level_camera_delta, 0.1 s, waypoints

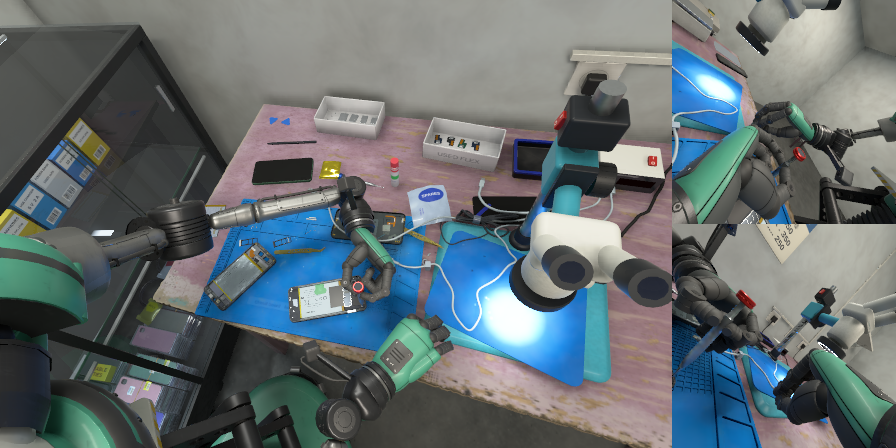R 61 645 171, 49 79 37, 56 -61 56, 0, tips 13 40 123, 21 48 125, 4 50 125, -12 51 122, -28 53 109. L -56 612 217, -46 15 -88, -89 -3 46, 0, tips 19 -38 106, 19 -54 107, 7 -45 63, -10 -43 56, -22 -41 51. Camera 694, -13 84 52, 99 15 0

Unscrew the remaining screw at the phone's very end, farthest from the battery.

R500500500500500500501t502504500i500502500m500500500r500500500l500501500 L498502500500500500500t501485492i503515489m500501501r500500500l501500501
